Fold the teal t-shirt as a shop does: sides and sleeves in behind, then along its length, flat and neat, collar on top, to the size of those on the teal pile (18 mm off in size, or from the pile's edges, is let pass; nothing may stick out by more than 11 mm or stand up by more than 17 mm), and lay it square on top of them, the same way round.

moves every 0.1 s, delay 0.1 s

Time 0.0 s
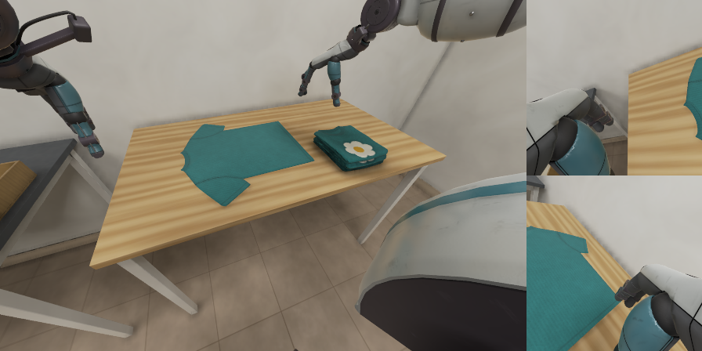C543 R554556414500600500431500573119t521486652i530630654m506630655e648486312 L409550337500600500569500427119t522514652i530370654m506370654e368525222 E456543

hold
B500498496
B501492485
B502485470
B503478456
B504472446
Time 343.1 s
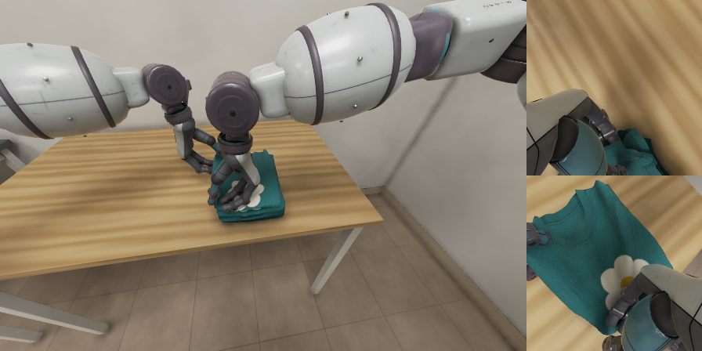C542 R477588324439575474569567529014t521541653i530576655m506575654e601501327 L469587367572568509568427508024t521464653i530419654m506420654e369520283 E490542

Rm500500501 L498503499t500496500i500504500m500505500
L499501501t500496500i500504500m500505500
Rm499501501 L499501501500500501500t500496500i500504500m500505500
Ri500503501 L498501500t500496500i500504500m500505500
L498501500t500496500i500504500m500505500
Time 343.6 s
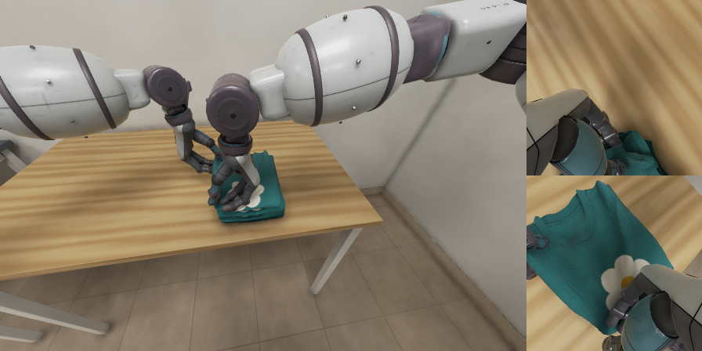C542 R477588324439575474569567529014t521541653i529575655m506575655e600501327 L468588367572569508569428508011t521458653i529425654m506427654e369520283 E490542

L498501500t500496500i500504500m500505500
Ri501503501 L499501500500500501500t500496500i500505500m500505500
L499501500t500495500i500505500m500505500
L499501500t500495500i500505500m500505500
L498502500t500494500i500506500m500506500
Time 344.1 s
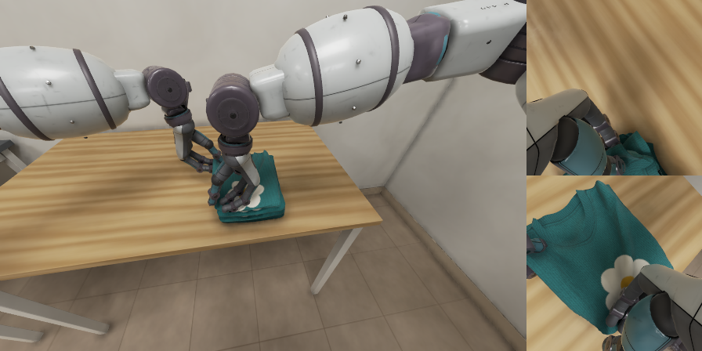C542 R477588324439575474569567529014t521541653i530575655m506575655e600501327 L467589366571570508570429508001t521454654i529431655m506434655e369520283 E490542

L498502500500500501500t500497499i500507499m500506499
Ri500503500 L498501500i500508499
Lt501481494i500511496m501506496
Lt503467488i499517492m501510494
L500501500t505457482i499523488m501513493
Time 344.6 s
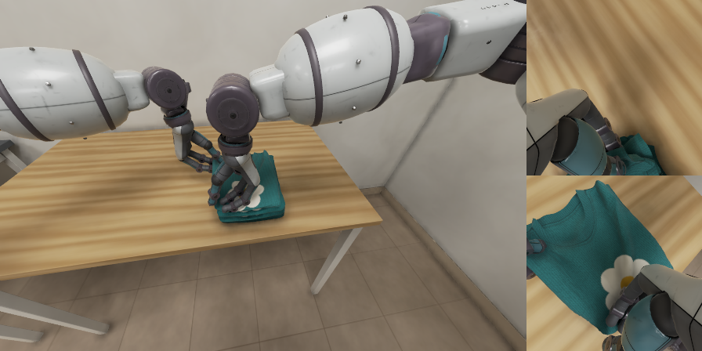C542 R477588324439575474569567529014t521541653i530575654m506575655e600501327 L467589366570571508570429508000t521456655i530434655m506436655e369520283 E490542

hold
hold
Ri499503501 L500500500
Rm500500499
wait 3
Rm500501501
Ri501502501
hold
hold
R500501502 L500500502
R499501503i500503501 L500500504
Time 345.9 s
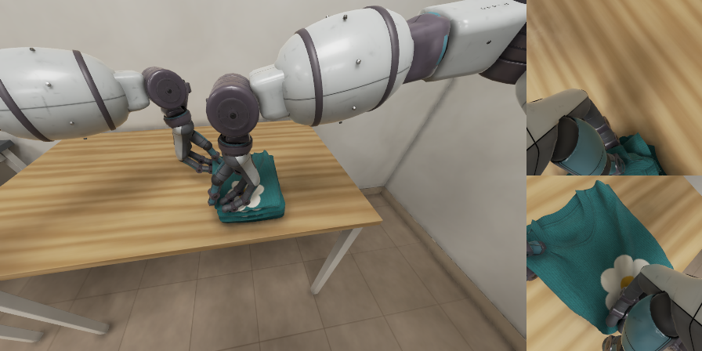C542 R477588324439575474569567529014t521541653i530575655m506575654e600501327 L467589366570571508570429508000t521454654i528433655m504436655e369521283 E490542

R499500504 L501500504
R499500504 L501500504
R499501504 L500500504
R499501504i500503500 L500501504
R499500504 L500501504
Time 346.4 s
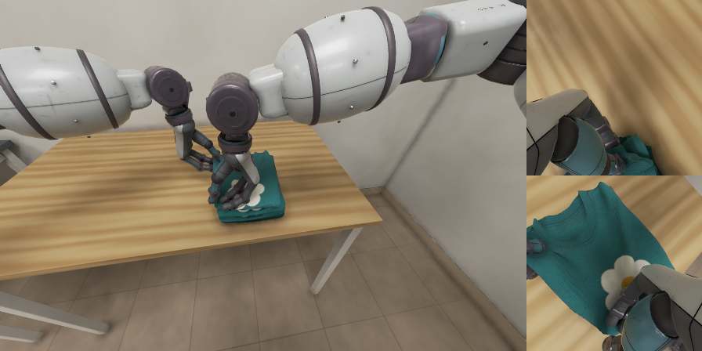C542 R477588325439575474569567529014t521541653i530575655m506575654e600501327 L467589368570571508570429508000t521454654i528433655m504436655e370521284 E490542

R499500504 L501500504
R499500504 L501500504
R499500504 L500500504
R499500505m501500501 L500500504
Ri500503501 L500500503
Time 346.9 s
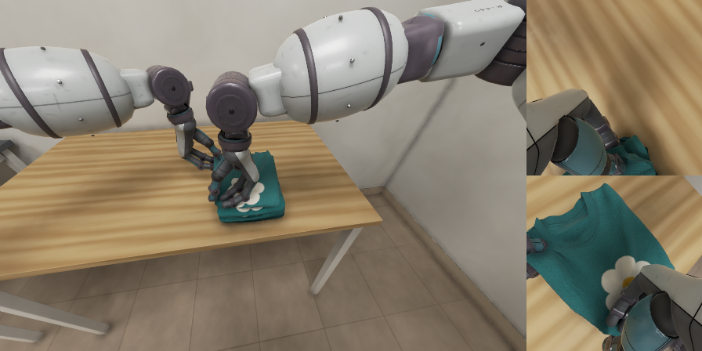C542 R476588327439575474569567529014t521541653i530575654m506575654e600502327 L467589370570571508570429508000t521454654i528433655m504436655e371521285 E490542

R500501502 L501501502
hold
Rm500500499
Rm499500499
Lt505462483i500524489m503512493
Lt503478491i501511494m502501496
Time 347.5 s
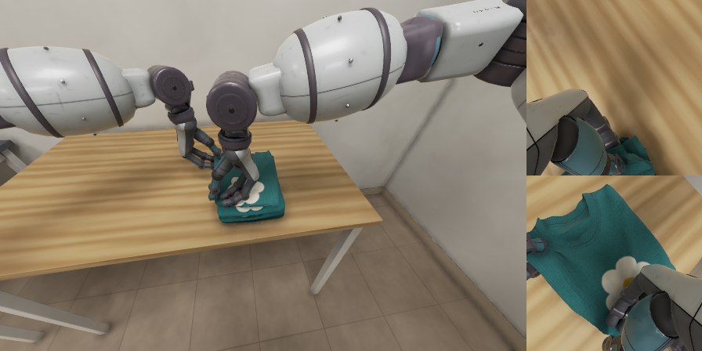C542 R476588328439575474569567529014t521541653i530575655m506575654e600502327 L467589371570571508570429508000t521454654i530433655m505436656e371521285 E490542

Rm500501500 L500499500t501504498i500490499m501488498
Lt499519500i498486499m500481500
Lt500522500i499479500m500483500
Ri501502501 Li500485500m500486500
Lt500505500i500490501m500488501
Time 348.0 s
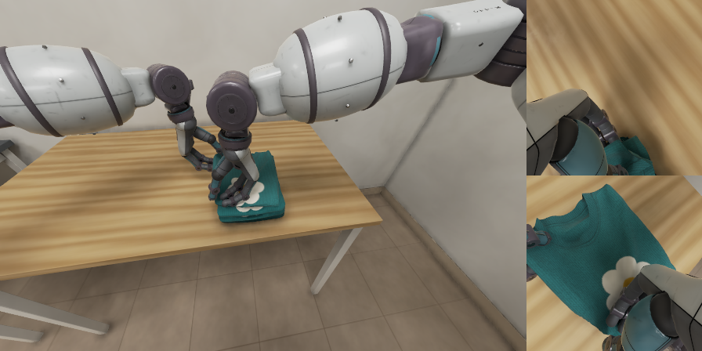C542 R476588328439575474569567529014t521541653i530575655m506575654e600502328 L467588371570571509570429508035t522472653i529417653m506416653e371521285 E490542

Rm500501501 Li500491501m500490501
Lt500499500
Li501491502
Lm500494502
Ri500502500 Li501492502
L501503501m500495502
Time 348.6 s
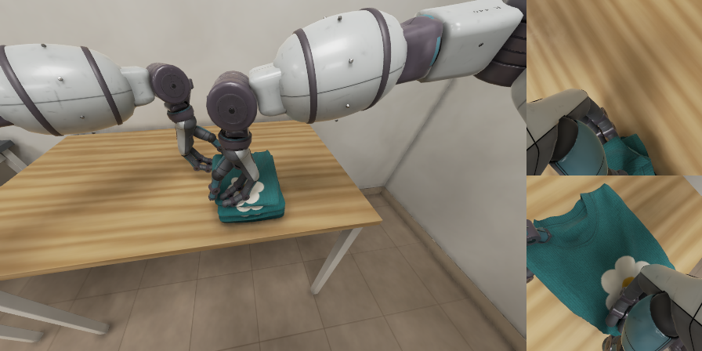C542 R476588328439575474569567529014t521541653i530575655m506576655e600502328 L467588371570571509570429508040t522472653i530413654m506410653e371521285 E490542

Rm500499500 L502502501i500492501m500496502
hold
Ri499501500 L499502500
L496502499m500498502
L495501499i500495501
